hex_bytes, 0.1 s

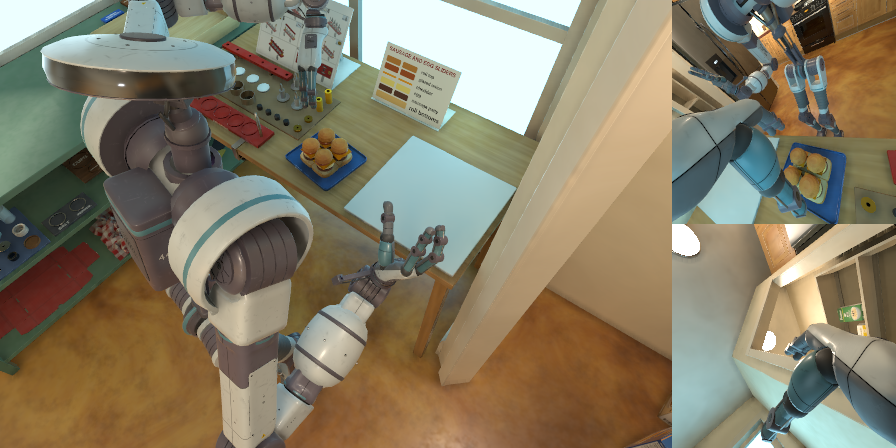R 112 749 500, 15 -81 57, 53 -42 -74, 119, tips 21 -14 152, 30 130 154, 6 130 154. L -118 884 1089, 0 100 -1, 6 1 100, 119, tips 21 14 152, 34 -130 154, 9 -130 155. Base. Camera 1998, -4 83 55, 100 5 0

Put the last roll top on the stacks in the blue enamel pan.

done
